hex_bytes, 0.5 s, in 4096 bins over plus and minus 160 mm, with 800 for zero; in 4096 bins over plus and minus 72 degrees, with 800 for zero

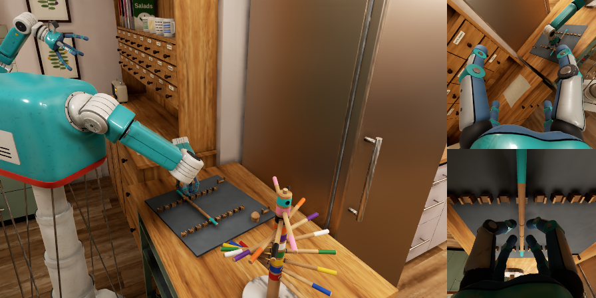R -137 731 1162, 16 97 -19, 98 -19 -11, 27, tips 0 -20 123, 20 0 123, 0 20 123, -20 0 123. L -618 174 1355, 83 55 11, 22 -14 -97, 126, tips 0 73 123, 73 0 123, 0 -73 123, -73 0 123. Base. Camera 1628, 1 41 91, 100 -2 0

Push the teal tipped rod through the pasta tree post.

83D7C78A48017F07FCC97800800800800800800800800800800800800800800800800800800000800800800800800800800800800800800800800800800
